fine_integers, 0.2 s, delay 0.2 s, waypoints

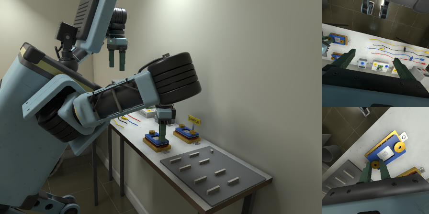R 424 -230 51, 0 -1 -100, 44 90 -1, 23. L 360 63 283, 0 0 -100, 0 100 0, 110. Base. Camera -10 -863 402, 53 80 -29, 84 -54 5
42373,-23005,5111,7144,30562,-129,2258,35987,6290,28341,1,31413,10,11000,0,0,0

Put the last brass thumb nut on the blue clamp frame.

42383,-22814,5123,22867,21542,-190,1897,35996,6353,28327,2,31414,0,11000,-19,-11,-1
